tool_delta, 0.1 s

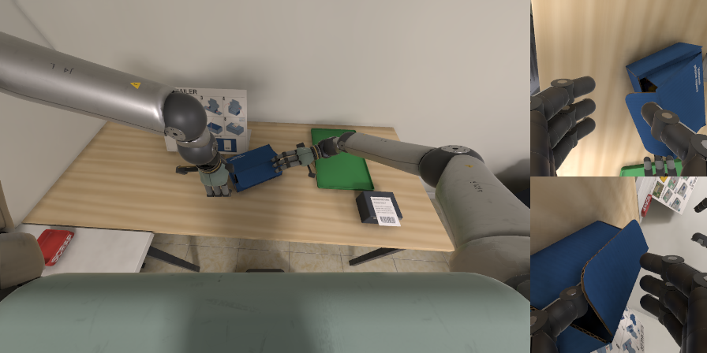R 51 583 441, -93 29 -21, -18 -89 -42, 40, tips 0 -30 145, 23 28 146, 0 28 146, -23 28 146. L -139 491 308, -1 97 24, 0 -24 97, 43, tips 0 31 145, 23 -30 146, 0 -30 146, -23 -30 147. Base. Head 0 56. Camera 698, 0 83 56, 100 0 0

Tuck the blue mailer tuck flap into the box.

R500500500500500500497t500503500i500497500m500497500r500498500 L500500500t500500501i500500500m500500500r500500500 B500500500
